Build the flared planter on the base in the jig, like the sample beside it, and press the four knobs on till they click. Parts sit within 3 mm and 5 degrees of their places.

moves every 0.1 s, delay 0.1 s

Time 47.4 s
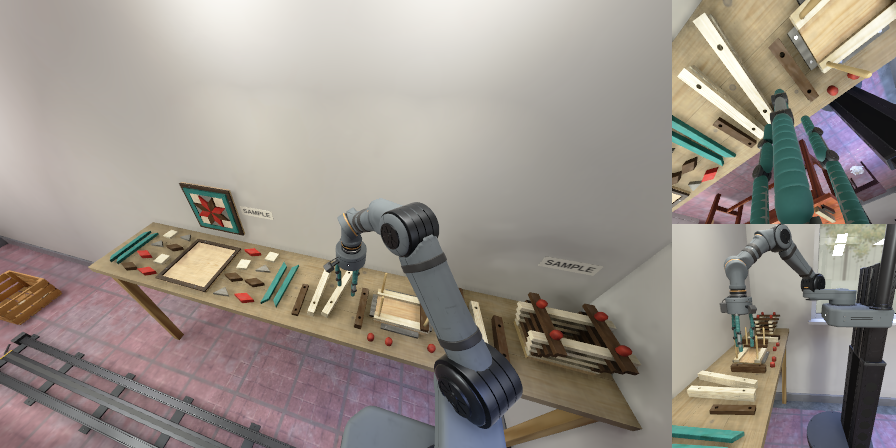C540 R509678378501600499598499479058e533573336

R455521508
R455522508501499501500
R455523508
R456523508501499500500
R457524508
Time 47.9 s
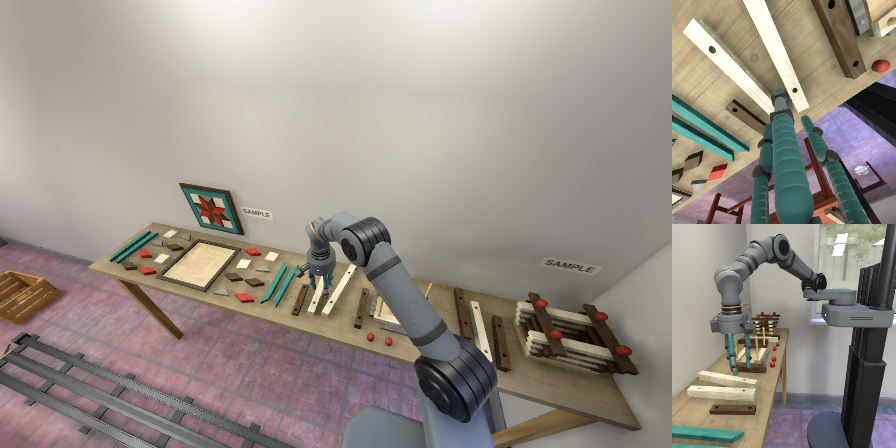C540 R484690382500600499598499480058e514588341

R461523507501499501500
R469520506
R478515505
R486510503
R492506502
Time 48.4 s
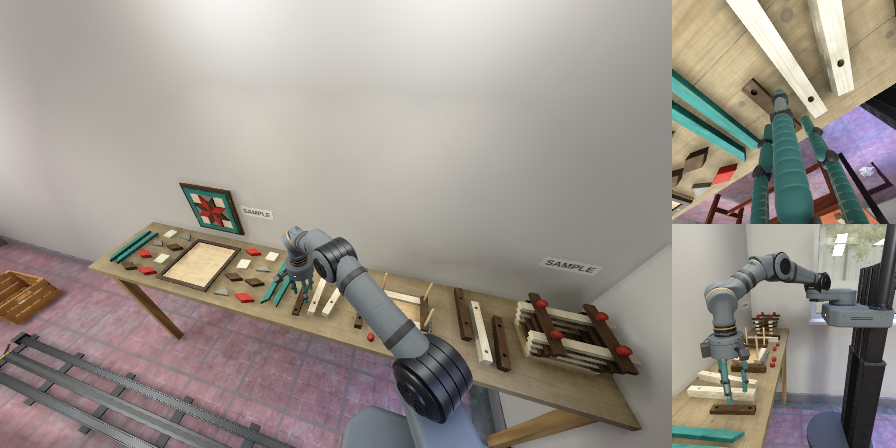C540 R465702385500600499598499481058e499605343

hold
hold
hold
R500500500500499500500
hold
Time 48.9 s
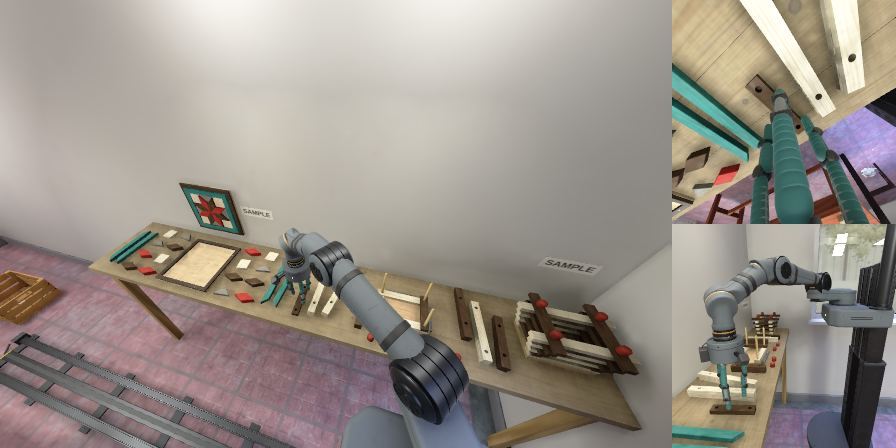C540 R463703385500600500598500481058e497607343

hold
R500505501500501500500
R500511500500502500500
R500517500500502500500
R499519500
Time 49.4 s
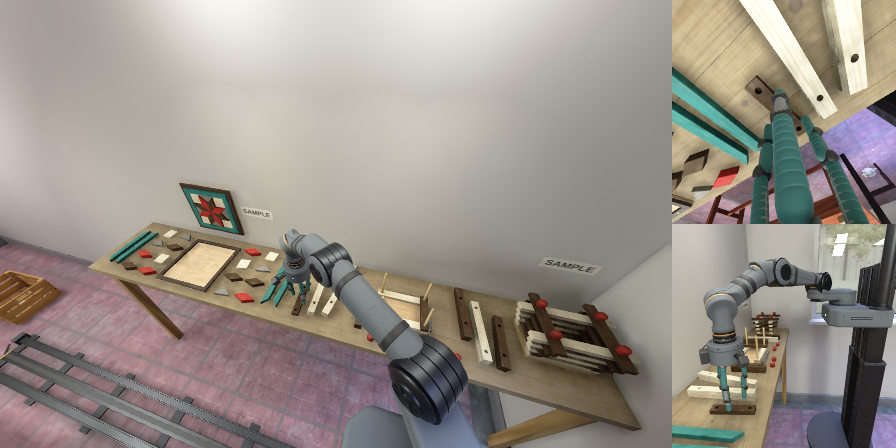C540 R463705385500600500598500481058e497609343

R499515500
R500509500500500500460
R501505500500500500460
R500503500501500500460
R499501500501500500460
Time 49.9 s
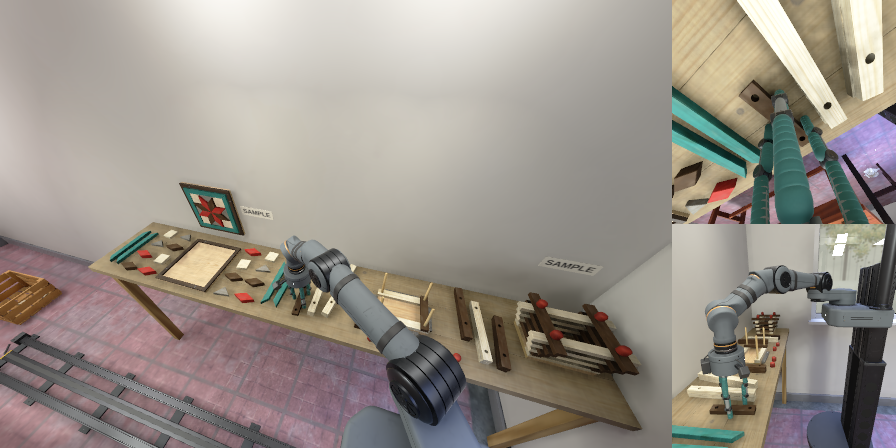C540 R463712385500600499598499480054e496614344

R500500500500500500460
R500500500500500500490
R500500500500500500490
R500500500500500500490
hold
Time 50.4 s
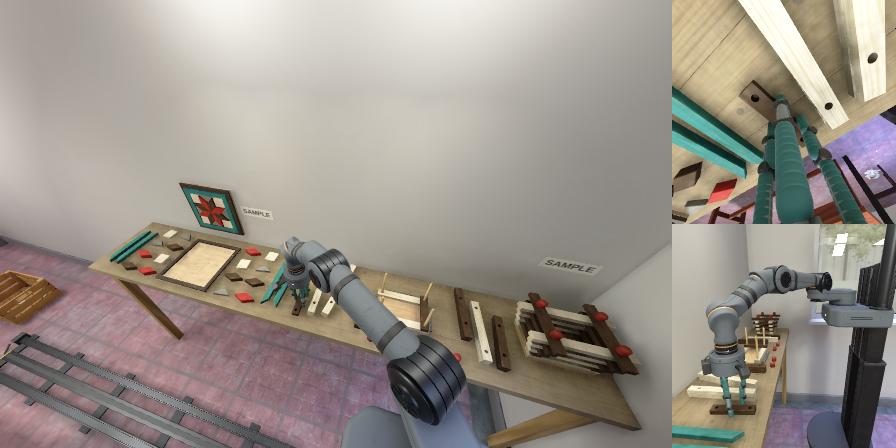C540 R463713385501600500598500480041e496614344

hold
R500492500
R503482500
R514472498e516474499
R526467496499501500500e525465499
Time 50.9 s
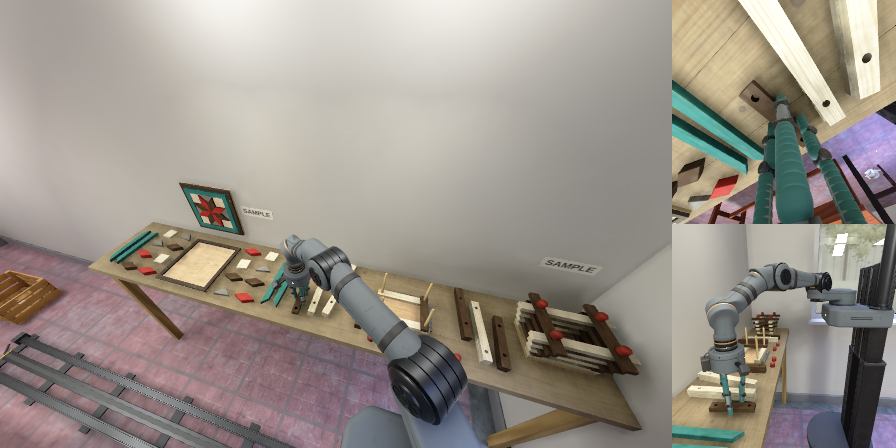C540 R464709385500600501598500480040e497611343

R537466496
R542468495499501500500
R544471494499501500500
R546473494
R547475494
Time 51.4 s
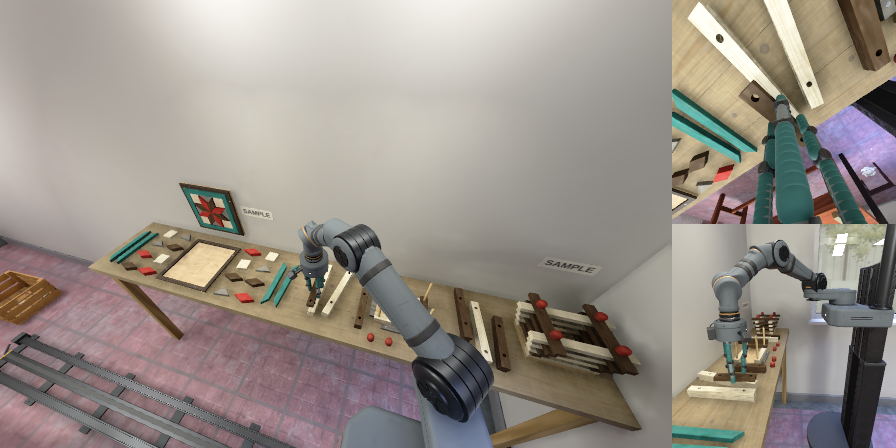C540 R482692383500600501598501478040e514590341

R548476494499501499500
R548477494499502499500
R549478494
R549480493
R550482494499501500500
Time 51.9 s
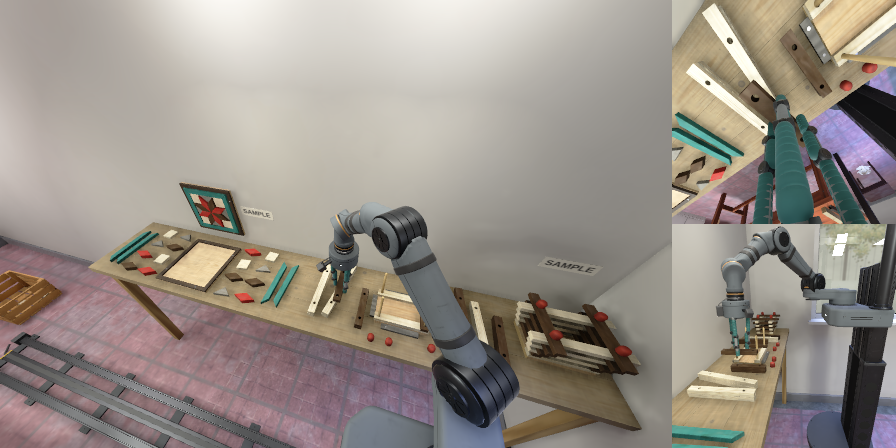C540 R508679380500600501597500476040e534574336

R550483494
R551484494499501499500
R551486494499501499500
R549488494
R543491495500501500500
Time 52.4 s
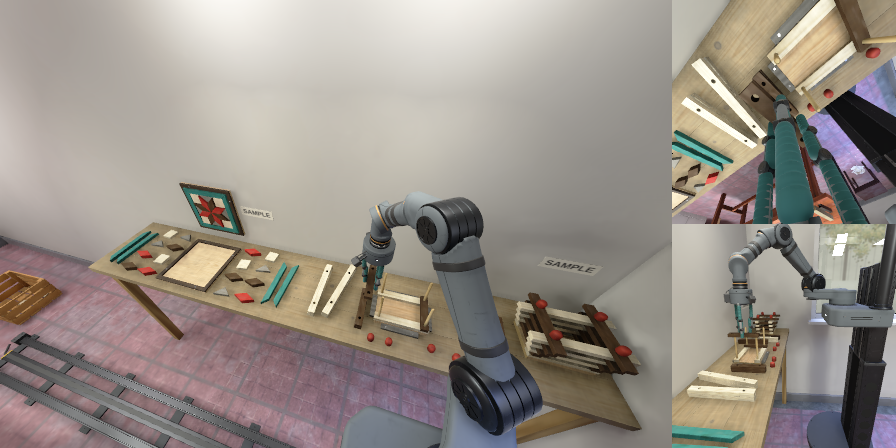C540 R536670377500600500597500475040e553565330

R535495496500502500500
R524498497
R514499498
R506501499
R501502500500500499500
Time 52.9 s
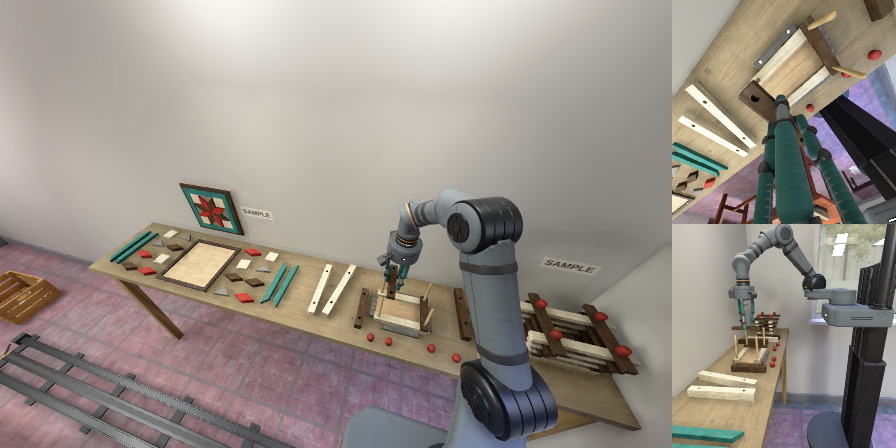C540 R553667375499600500596501473040e563562326

R500502500
hold
hold
hold
R493501502
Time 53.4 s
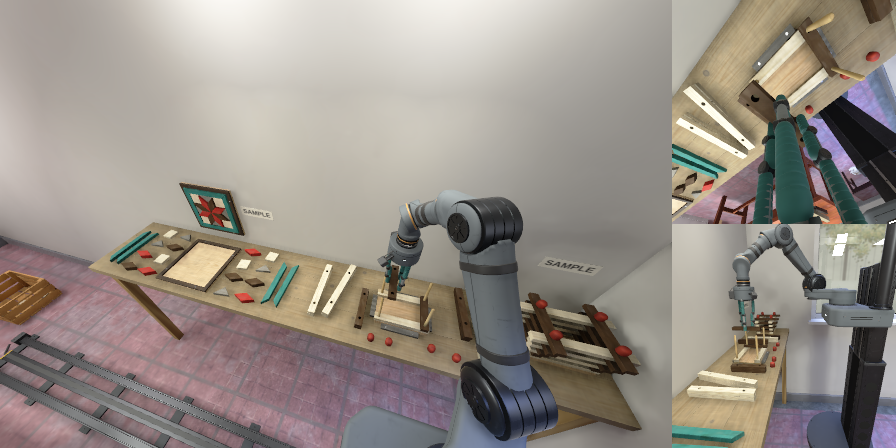C540 R553668375500600500596500473040e563562327

R486503504
R484508505
R486511504
R492510502
R498508500
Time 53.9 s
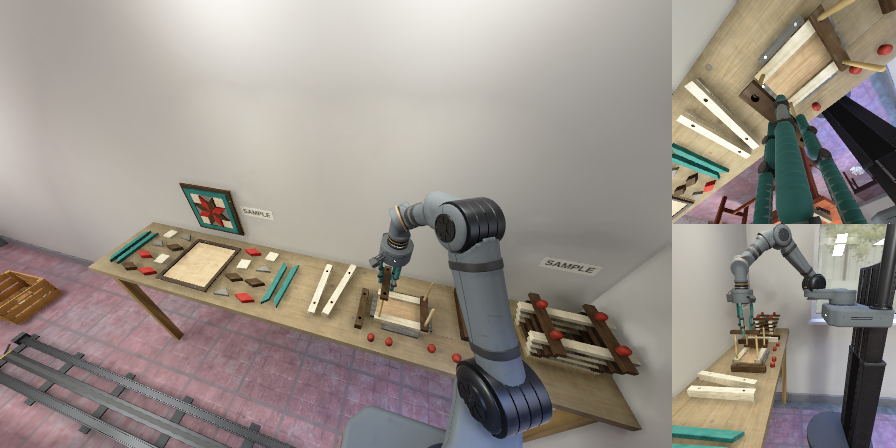C540 R547671376501600500596499473040e559564329

R500507500
R500508500
R500516500
R500525500
R500531500e500519510
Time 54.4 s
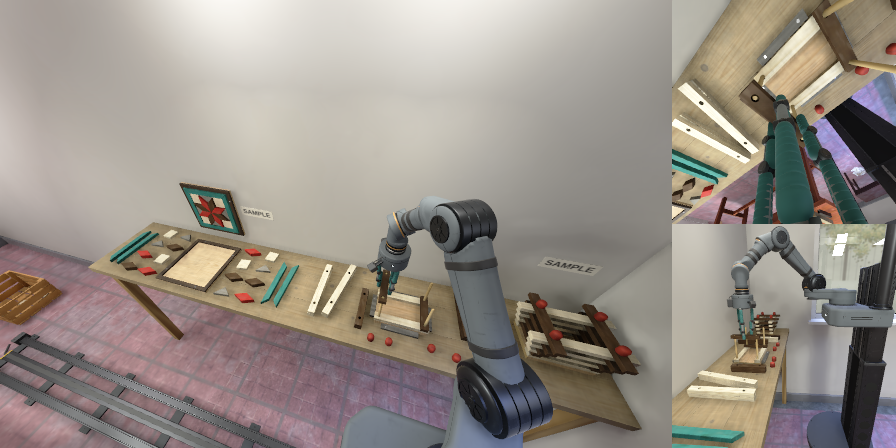C540 R547678377500600500596500473040e558567332

R500534500e499521512
R500535500
R500535500
R500533500
R500528500
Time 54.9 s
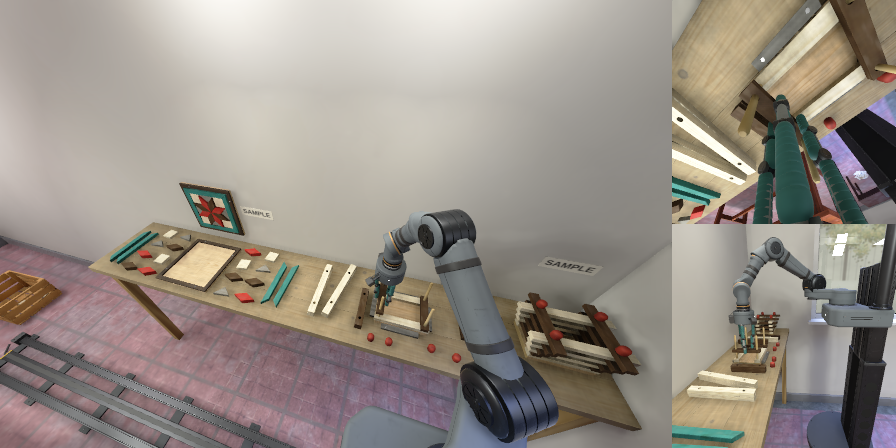C540 R547697377500600500596500473040e557578339

R500520499
R500512499
R500505500
hold
hold
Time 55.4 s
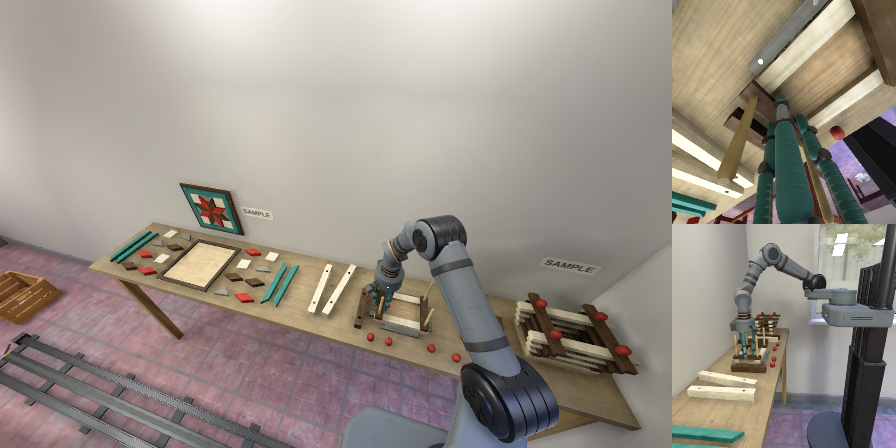C540 R547705377500600500596500473040e556584343

R500502500500500500512
hold
R500502500
hold
R500495500
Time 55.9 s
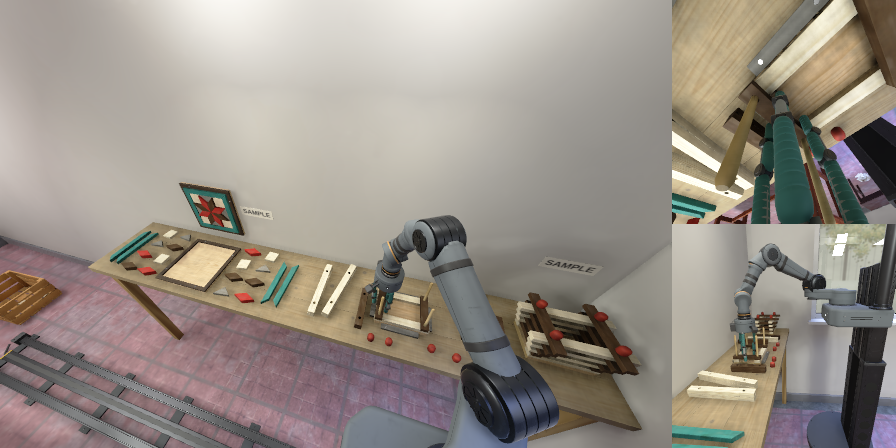C540 R547705376500600500596500473052e556585342

R500487500
R500476500
R501462500
R506455499
R515454496
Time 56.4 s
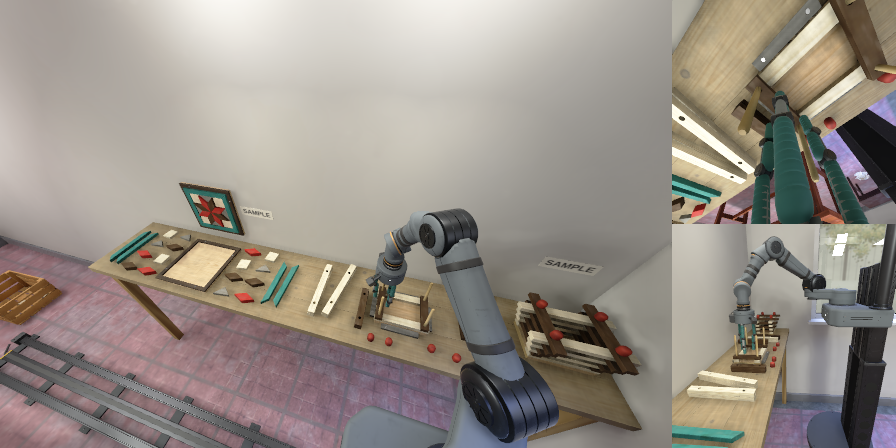C540 R547692377500600501596500473052e557577338

R526460493
R537469490
R545479488
R548486487
R549492486
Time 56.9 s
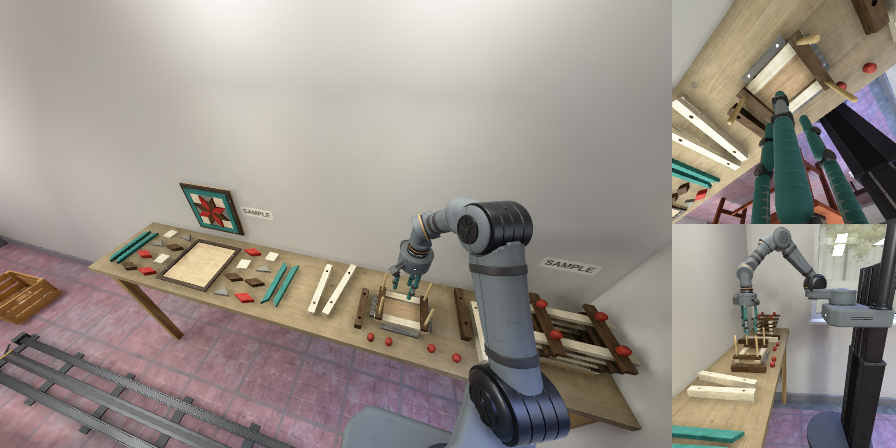C540 R565675372500600501596500473052e569564327

R549496486
R549500486
R549503487
R549506486
R549509486
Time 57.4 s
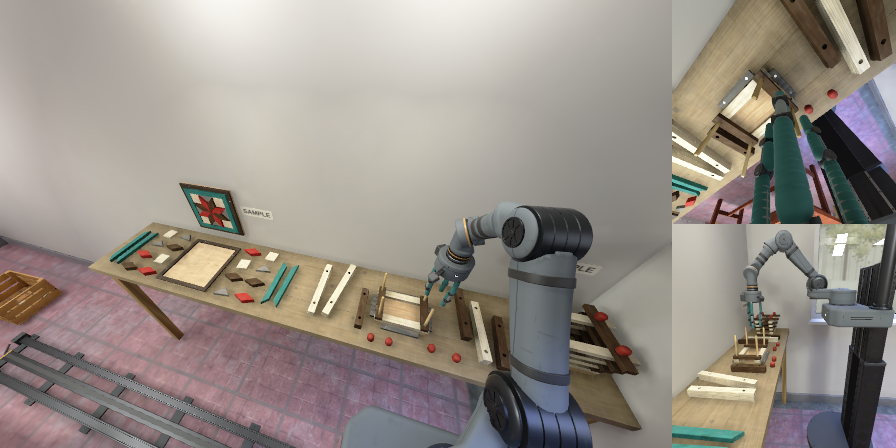C540 R592674364500600500596501473052e585562320

R549511487
R548513487
R547515487500499499500
R546518487
R543522488e530520496
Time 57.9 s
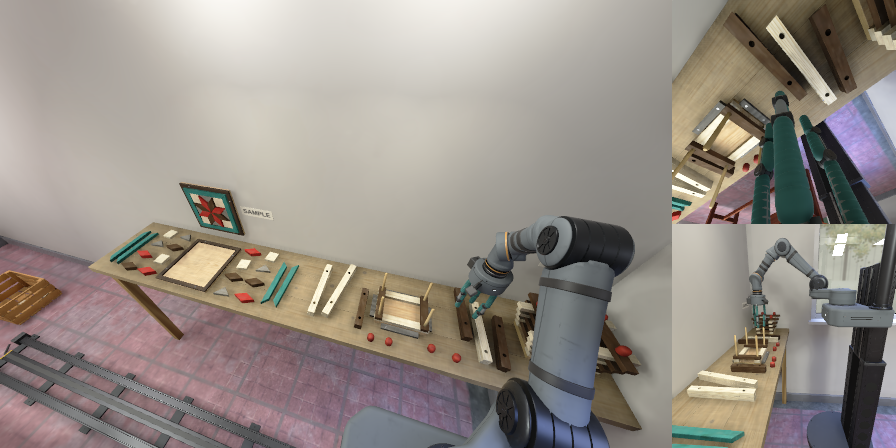C540 R618681357500600500597500474052e601567318

R540526488
R534527490
R524527494
R513523497
R506515499
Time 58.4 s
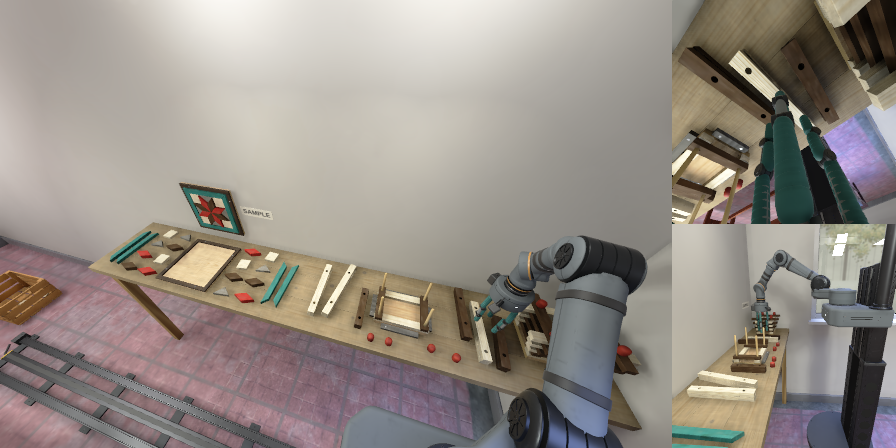C540 R636695352500600500597500474052e615578317

R502508499
R500505499
R500503500
hold
hold
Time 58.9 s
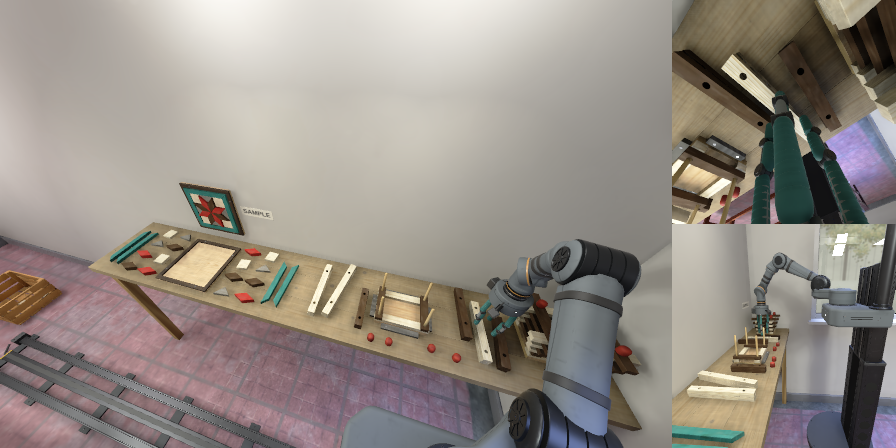C540 R637699352500600500597500474052e617582318

R500500500
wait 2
R500505500
R500511500
R500516500
R500517500
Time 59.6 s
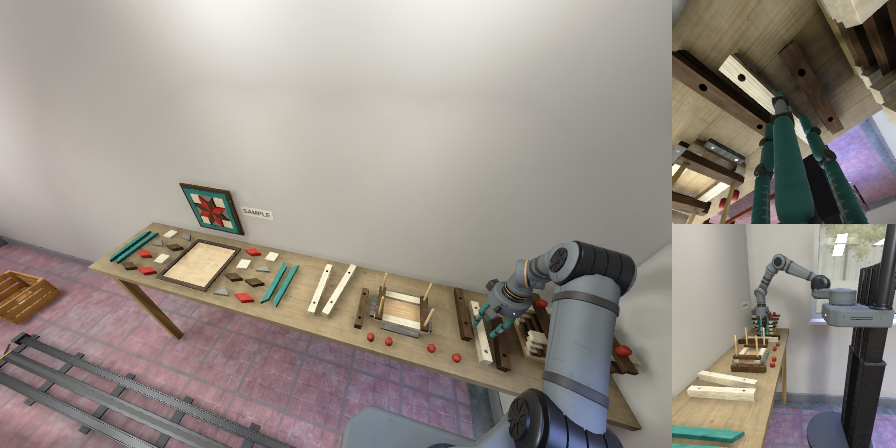C540 R637702352500600500597500474052e618583319

R500514500
R500509500500500500460
R500505500500500500460
R500503500500500500460
R500501500500500500460
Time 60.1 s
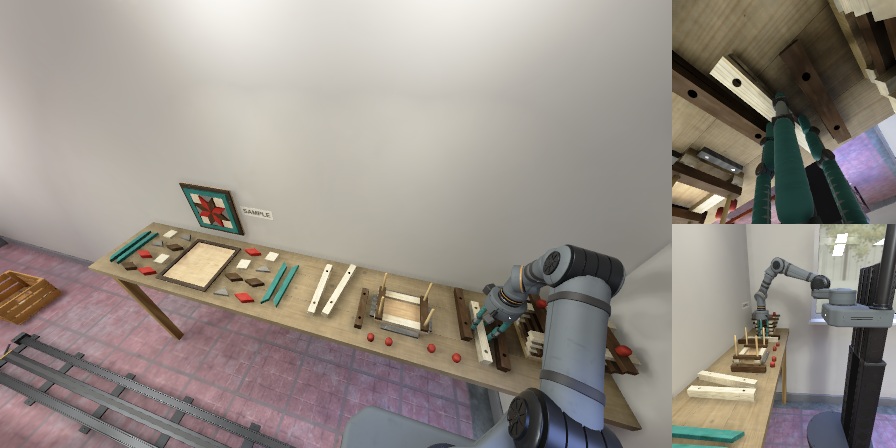C540 R637708352500600500597500474045e619588321

R500501500500500500460
R500501500500500500490
R500501500500500500490
R500501500500500500490
hold
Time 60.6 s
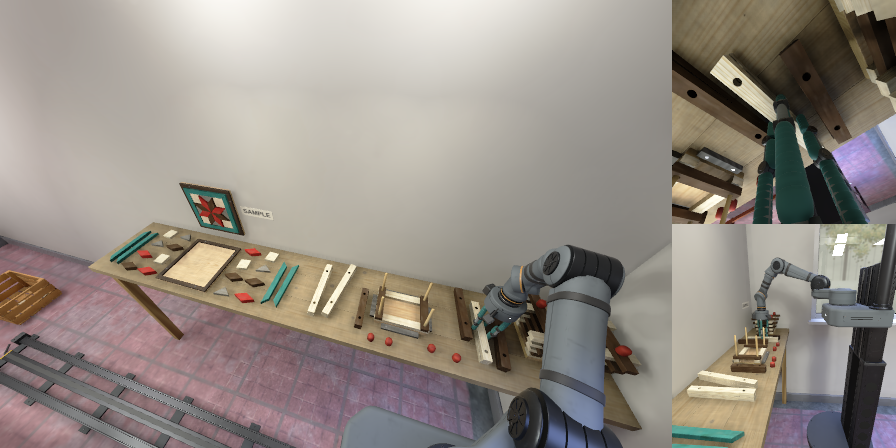C540 R637708352500600500597500474040e619588321

hold
R500493500
R499482500
R495467502500503500500
R490456504500507500500
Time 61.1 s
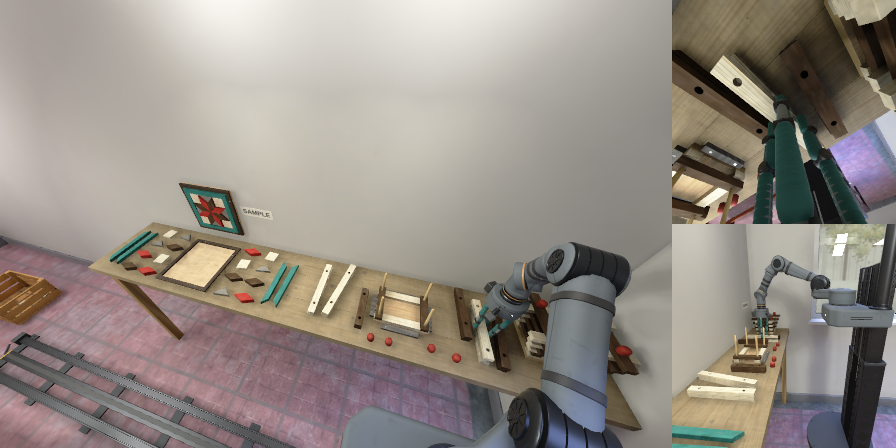C540 R637703352500600500596500473040e618585320

R480451507499513500500
R471452511499518500500
R462456514499524500500
R456462515499528501500
R452468517500530501500
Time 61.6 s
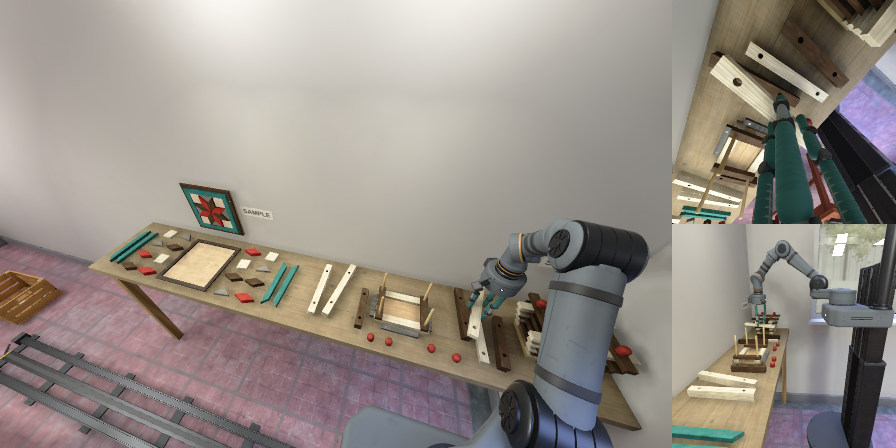C540 R622678357501600500582500443040e606568316

R450473518500532500500
R449478518499533500500
R448483518499533501500
R448488518500533501500
R449492518500533500500
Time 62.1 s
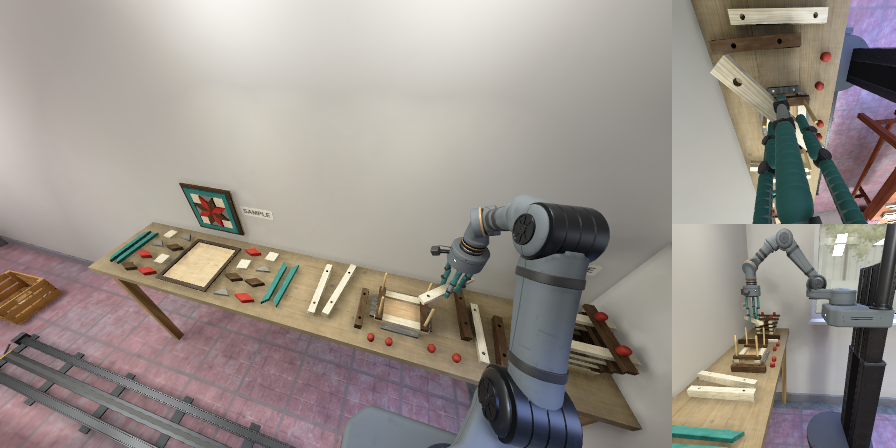C540 R594665367500600499535499406040e587560318

R452496517500532500500
R456500516501529500500e477503511
R464504513501524500500
R473506509501518501500
R482506506500512501500
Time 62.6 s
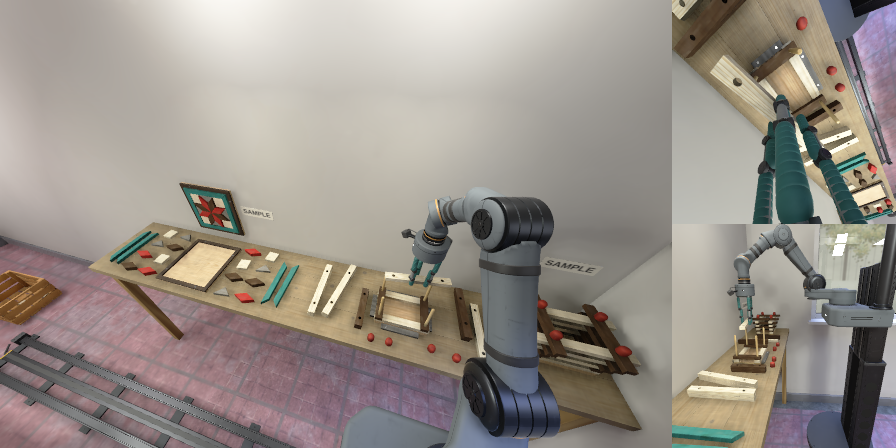C540 R571665375501600500483500401040e573560325

R489505504500508500500
R495504502
R498503500
R500502500
hold
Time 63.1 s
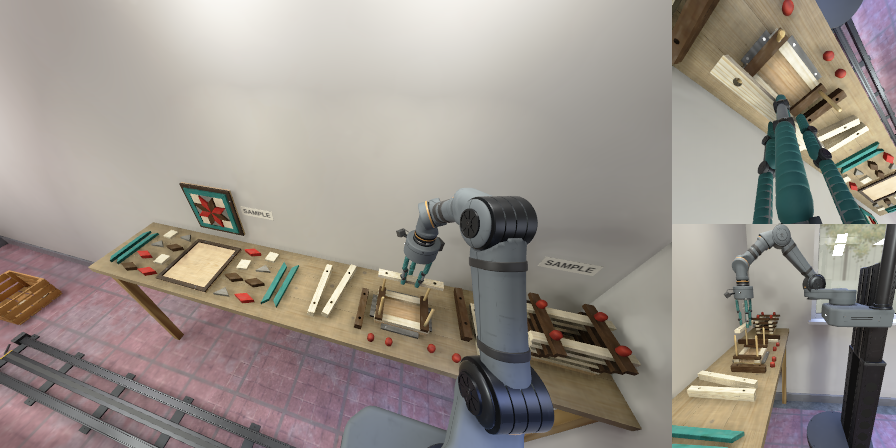C540 R567667376500600500473500404040e569562327

hold
hold
hold
R503501508
R505503515
R505508516
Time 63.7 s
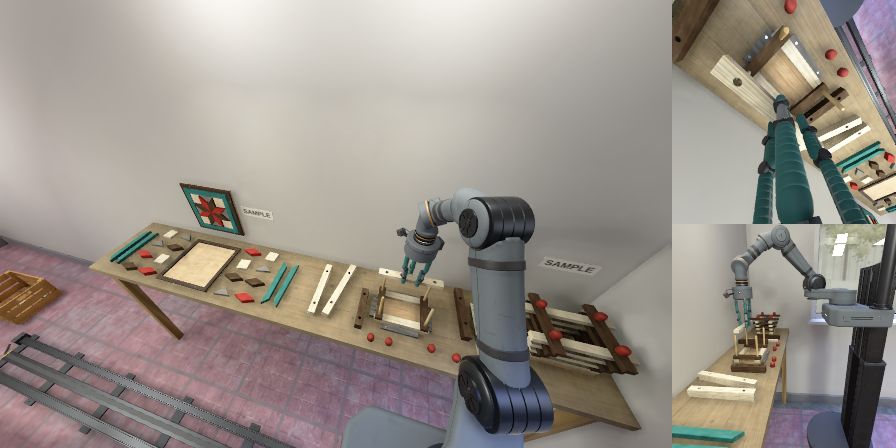C540 R568668379500600500473500404040e569563329

R504511513
R502510506
R500507502
R500507500
R500510500
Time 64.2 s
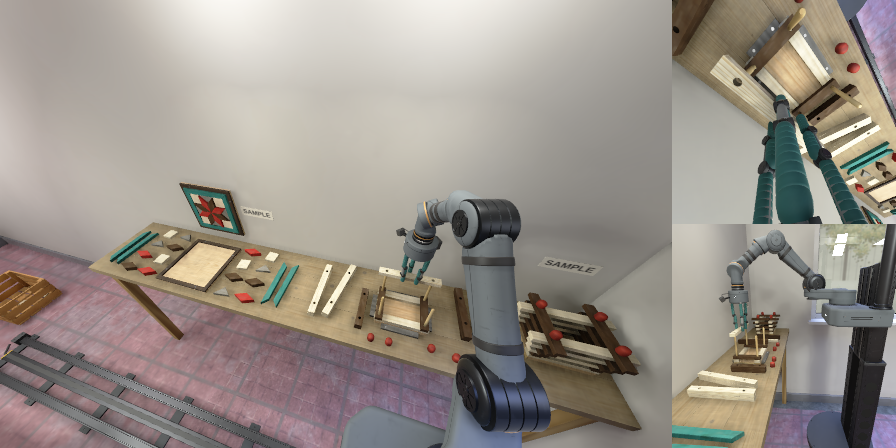C540 R569673383500600500473500404040e570567334

R500520500
R500530500
R500536499
R500537499
R500535500
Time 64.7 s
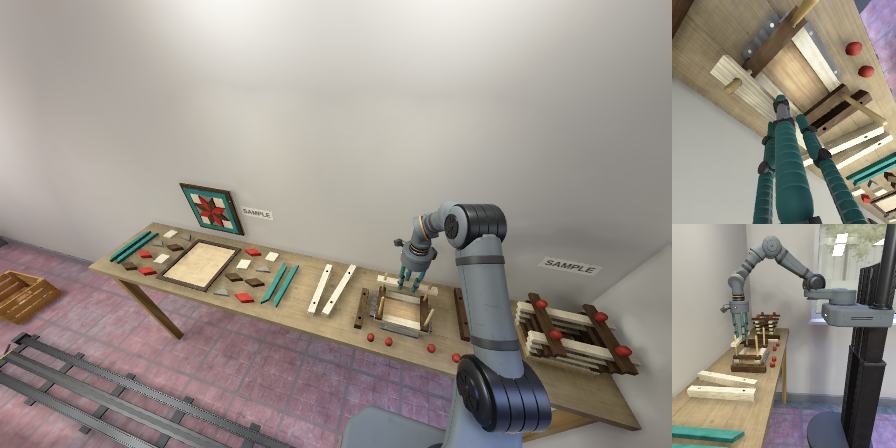C540 R569687383500600499473499404040e570574339

R500532500
R500523500
R500514500
R500506500
R501502499500500500500
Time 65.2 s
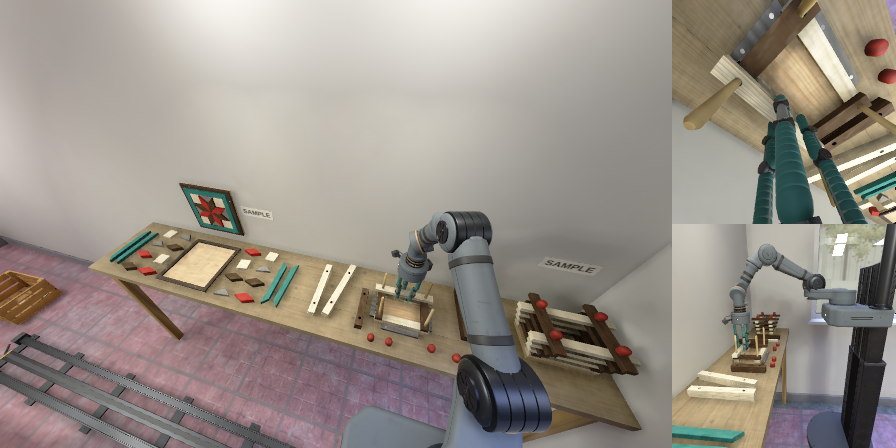C540 R569700383500600500473500404040e570582345

hold
hold
R500502499500500500511
hold
hold
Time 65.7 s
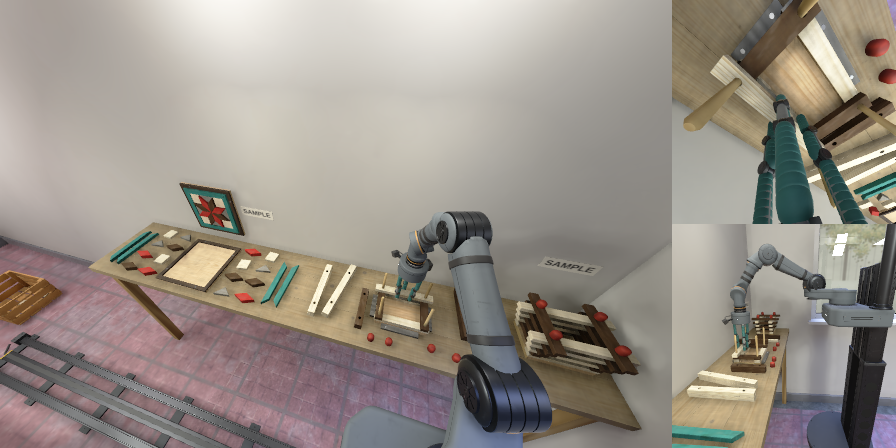C540 R569700383500600500473500404043e570582345

hold
hold
hold
R501495500
R500488500
